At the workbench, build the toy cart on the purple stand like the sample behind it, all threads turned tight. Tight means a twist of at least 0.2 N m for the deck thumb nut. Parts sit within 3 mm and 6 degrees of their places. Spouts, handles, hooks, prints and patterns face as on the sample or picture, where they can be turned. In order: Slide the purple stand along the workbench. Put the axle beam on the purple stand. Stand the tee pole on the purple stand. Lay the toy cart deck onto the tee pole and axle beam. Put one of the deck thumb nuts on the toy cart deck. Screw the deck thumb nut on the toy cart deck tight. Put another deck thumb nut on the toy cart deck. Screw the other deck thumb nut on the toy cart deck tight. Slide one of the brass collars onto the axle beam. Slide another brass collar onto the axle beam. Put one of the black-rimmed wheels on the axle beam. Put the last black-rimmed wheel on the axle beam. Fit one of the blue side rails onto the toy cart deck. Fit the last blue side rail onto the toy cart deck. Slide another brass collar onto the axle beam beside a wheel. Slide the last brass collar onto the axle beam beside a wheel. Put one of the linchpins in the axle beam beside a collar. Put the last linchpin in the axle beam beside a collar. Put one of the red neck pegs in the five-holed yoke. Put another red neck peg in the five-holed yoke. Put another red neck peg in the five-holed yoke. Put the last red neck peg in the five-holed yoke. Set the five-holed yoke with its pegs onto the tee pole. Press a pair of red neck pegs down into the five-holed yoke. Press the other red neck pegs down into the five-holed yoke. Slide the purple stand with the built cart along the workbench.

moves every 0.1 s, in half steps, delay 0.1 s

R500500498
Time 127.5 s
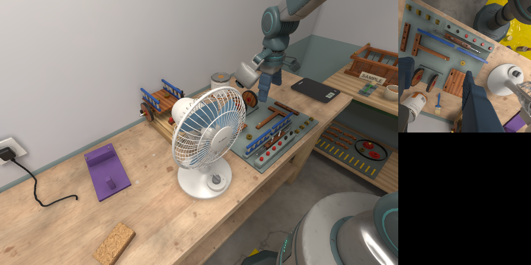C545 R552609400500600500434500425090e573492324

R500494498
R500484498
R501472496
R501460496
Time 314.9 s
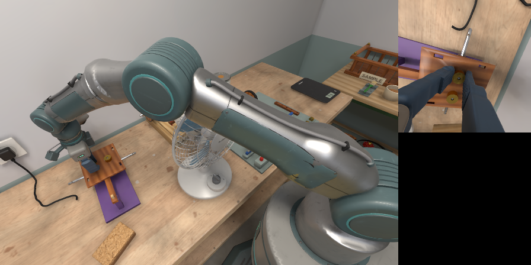C545 R395644359491599513445485582023e484543323

R508502502502516500500
R510502502502532500500
R510502502500540500500
R510504502500536500500
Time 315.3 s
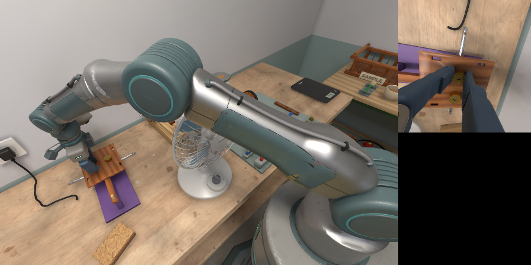C545 R396644359492599514454484587023e484544323

R508502502500524500500
hold
hold
R502500500500474500510
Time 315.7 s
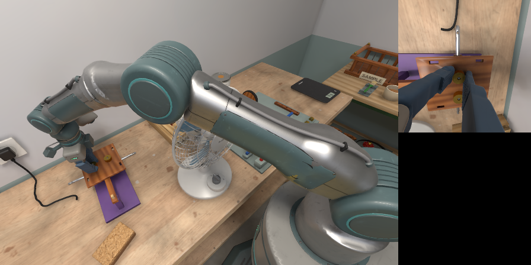C545 R396644359495599514470485594023e483545323

R498498500500444500509
R494494499500414500500
R491490494500394500500
R492492488500382500500
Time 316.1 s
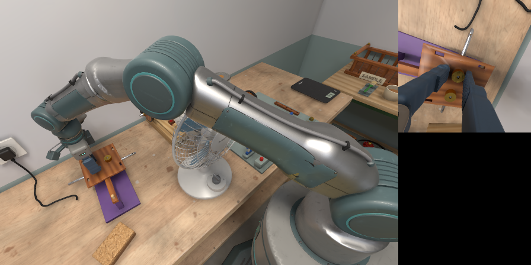C545 R395643359490599511432485572032e484543324

R495496487500378502500
R497498485500378502500
R502500484500378502500
R504500482498380500500
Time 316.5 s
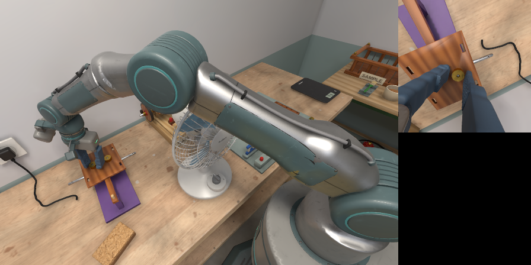C545 R394642356485599500401485496032e486542326

R509504486498380500500
R513508489498378500500
R515508489498382502500
R514508493498400502500
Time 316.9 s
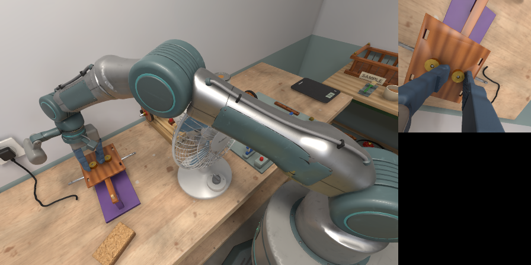C545 R395643354489599489431485430032e485546328

R514508501500424500500
R510506502500458500500
hold
hold
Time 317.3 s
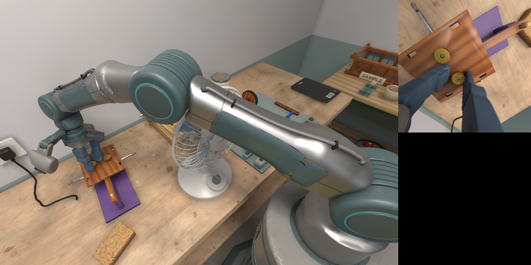C545 R397644353497599485478485404032e483551330

R502504500500500500500
hold
hold
R502504500500502500468
hold
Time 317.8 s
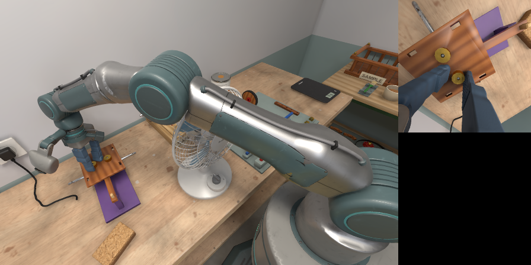C545 R397644353497599485479485403032e483551330

hold
hold
hold
hold
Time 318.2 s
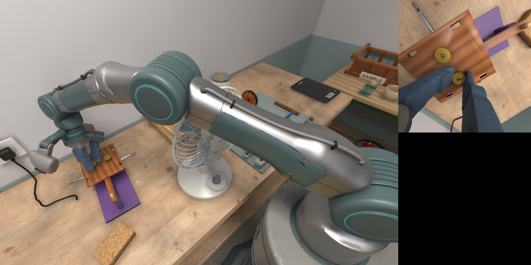C545 R397644353497599485479485403023e483551330

R500502500500514500500
R498502500500538500500
R496504501500558502500
R495504503500566502500
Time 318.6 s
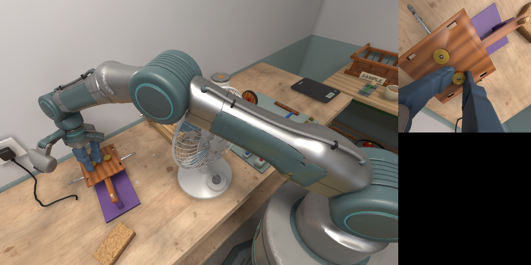C545 R396644353495599485468485407023e483550330

R497504503500554500500
R500504502500528500500
hold
hold
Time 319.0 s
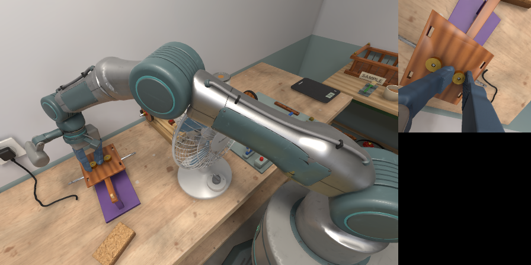C545 R395644354490599488438485423023e484547329

R502504502500526500500
R499504504500552500500
R499504506500564500500
R499504506500562502500
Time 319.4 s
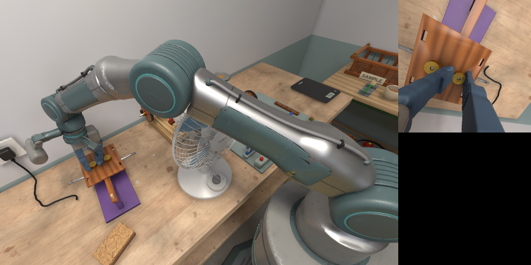C545 R395644354489599490425485436023e485546328

R501502504500540502500
hold
hold
hold
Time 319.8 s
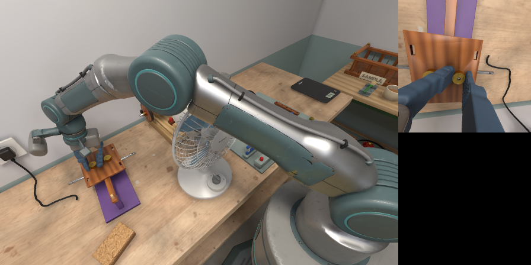C545 R394644355486599494410485460023e485544327

R503502505500526502500
R503504507500552500500
R502504509500566500500
R502504509500562500500
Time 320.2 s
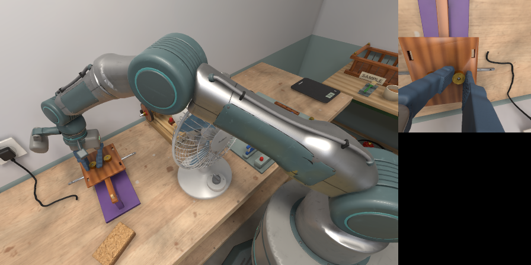C545 R394644355485599497404485476023e485543327

R503502507500540502500
R503502503500516502500
hold
hold
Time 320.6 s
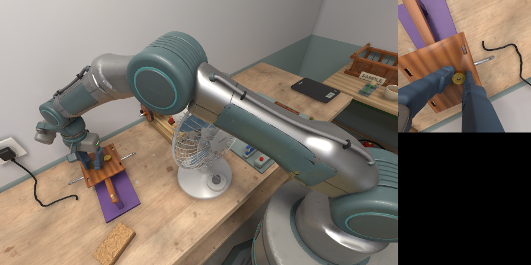C545 R394644356485599501401484505023e486542326

R505502505500526500500
R504504509500552500500
R506504510500566500500
R506504510500562500500
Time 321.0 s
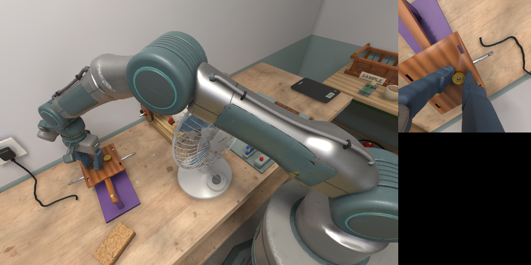C545 R394644357485599504404484523023e485542325

R506502508500540500500
hold
hold
hold
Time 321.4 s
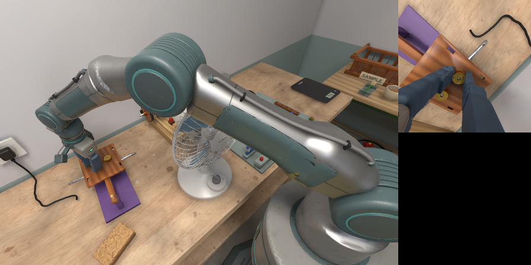C545 R394644358487599507414485549023e485542325

R505502503502512500500
R505502503502520500500
R505502505500524500500
R505504503500522500500
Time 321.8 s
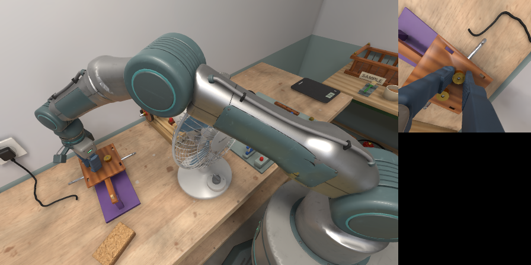C545 R395644358487599509417484554023e485542324

R505504503500516500500
hold
hold
R506502501500504500510
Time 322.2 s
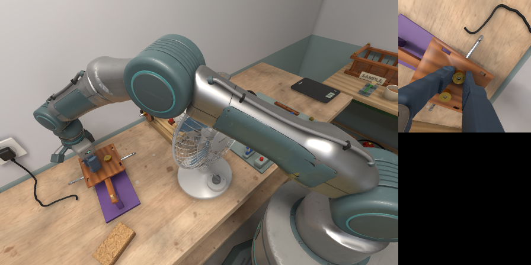C545 R395644358488599510423485562023e485543324

R506502501500504500508
hold
R504502501
hold
R502496500
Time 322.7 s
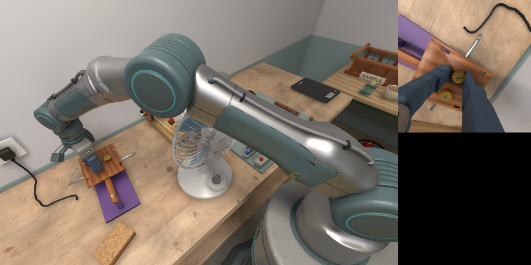C545 R395644359488599510424485563031e485542324

R500484502
R500456502
R503430503
R519408515502500502500
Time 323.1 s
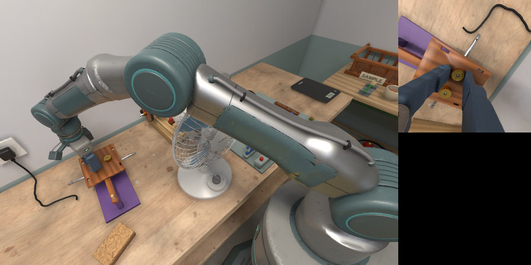C545 R395640359489599510424485563031e485541324

R542402532
R569412557
R590434572500502500500
R604452583
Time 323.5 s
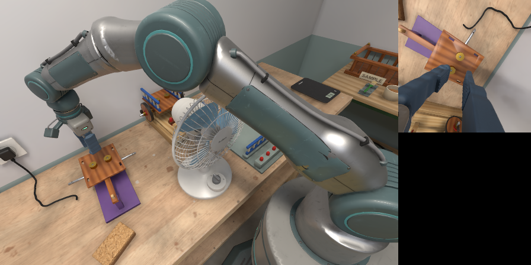C545 R400623363487599510424483563031e494528325

R607460586502502500500
R609466587502502500500
R610470585502502500500
R613476579502504500500
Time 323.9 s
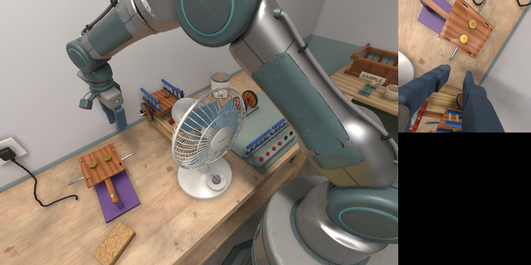C545 R423613383486598511425482564031e508516331

R618482574
R624488567502502500500
R627492562502502500500
R630496552502504500500
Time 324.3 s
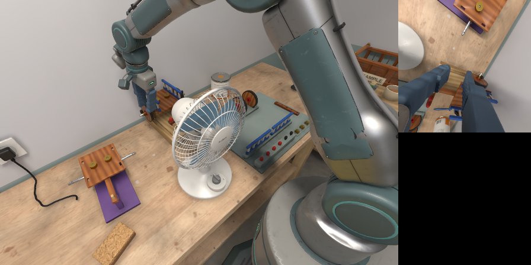C545 R447608399486598512427481565031e523507335

R633500547
R634506543502502500500
R635508539502504500500
R638512536
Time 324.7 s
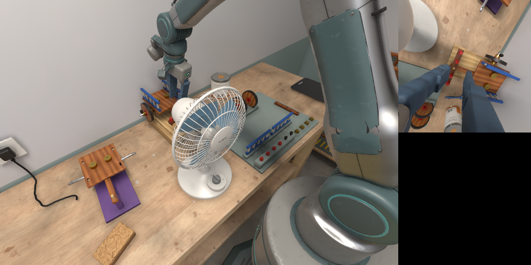C545 R473608409484598514428479566031e537501336

R636514531500504500500
R637516529502502500500
R638516525502502500500
R639520522502504500500
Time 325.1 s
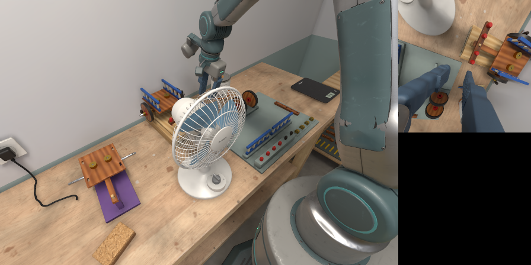C545 R501611417484598515430478568031e549497337

R637522519
R638522517502504498500
R638524517
R638526515502502500500
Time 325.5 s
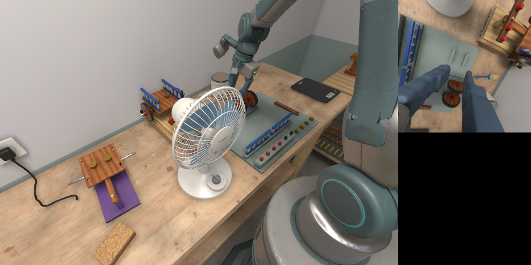C545 R530615421483597516431476569031e560496338

R638526515502502500500
R638526515502504500500
R638526517
R638528517502504500500
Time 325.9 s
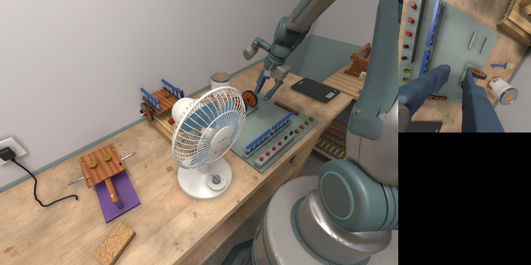C545 R558620425482597518433475570031e571497341

R636530517
R636532515502504500500
R636534517502504498500
R636538517502504498500
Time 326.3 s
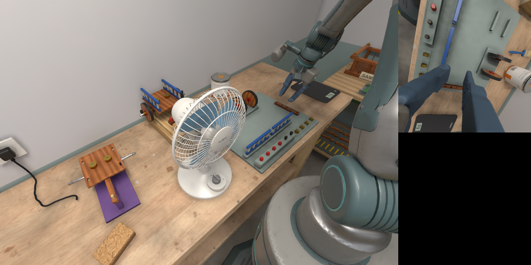C545 R583625429481596519434473570031e583501347

R632542516502504500500
R628554515504506501500
R618566513504506501500
R588580510504504501500
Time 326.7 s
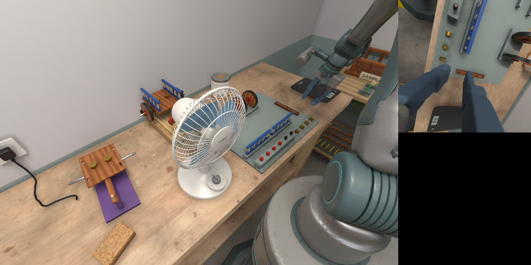C545 R614634433480596521437471572031e598509354

R558584507
R526576502502502498500
R508560500
R498542498
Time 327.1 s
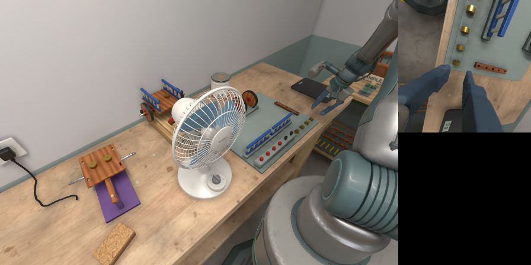C545 R627650434480595523439470573031e609521362

R498530500
R498516500
R498508500
R498502498
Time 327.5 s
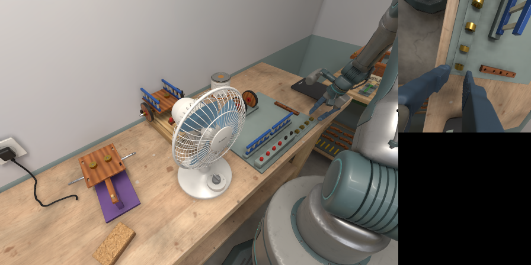C545 R627657434480595523439470573031e610524364

hold
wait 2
R498500498
R497500497
hold
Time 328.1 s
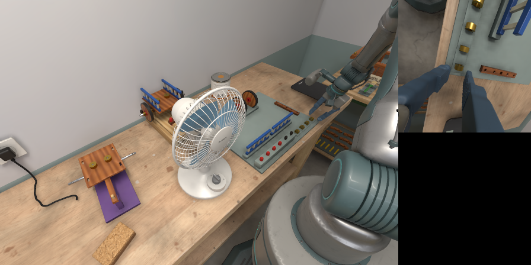C545 R627657434481595523439470573031e610524364

hold
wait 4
R500512498500500500493
R500524498
R500532498
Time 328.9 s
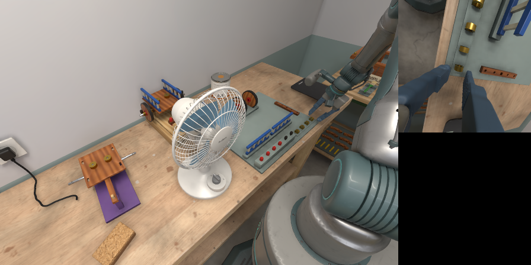C545 R627658434481595523439470573031e610525365

R500526498
R500516498
hold
hold
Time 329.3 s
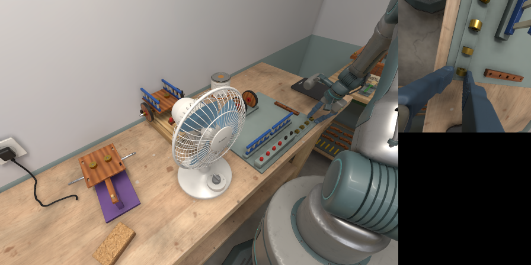C545 R627662434481595523439470573024e611528367

R498504498500500500490
hold
hold
hold
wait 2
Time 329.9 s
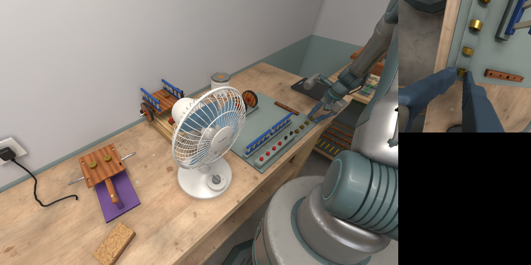C545 R627662434481595523439470573017e611528367

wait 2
R498486500
R496466499
R486438497
R471420491
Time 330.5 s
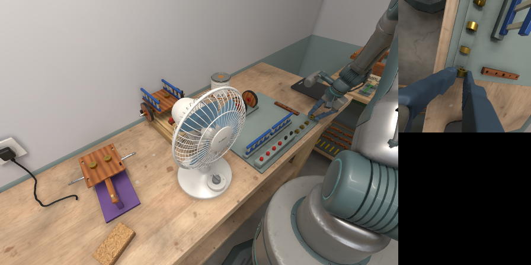C545 R627658434481595523439470573017e610526365

R440410484
R413414478498496500500
R389428475498490500500
R379442472496482499500
